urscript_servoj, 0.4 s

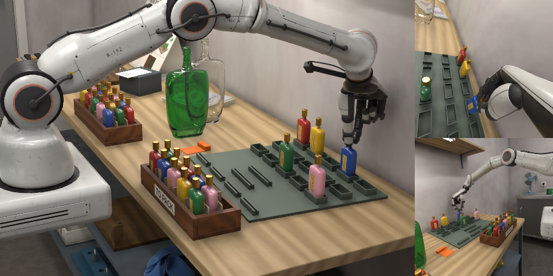R joints 9 60 50 20 59 -85, 862 -8 126, -1 0 -100, 75 66 -1, 9, tips 21 49 176, 34 79 178, 9 80 178, -14 57 94, -30 56 85. Torso joints 538. Base. Camera -211 -1328 742, 42 84 -35, 89 -45 0
servoj([0.1535, 1.0417, 0.8793, 0.3564, 1.0314, -1.4751])
rq_move(238)
set_thumb([0.021, 0.049, 0.176])
set_index([0.034, 0.079, 0.178])
set_middle([0.009, 0.080, 0.178])
set_ring([-0.014, 0.057, 0.094])
set_little([-0.030, 0.056, 0.085])
set_torso([0.538])
set_base([0.000, 0.000, 0.0000])

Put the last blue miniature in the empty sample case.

rq_move(255)
set_thumb([0.022, 0.057, 0.175])
set_index([0.033, 0.078, 0.177])
set_middle([0.009, 0.077, 0.177])
set_ring([-0.014, 0.057, 0.090])
set_little([-0.029, 0.056, 0.080])
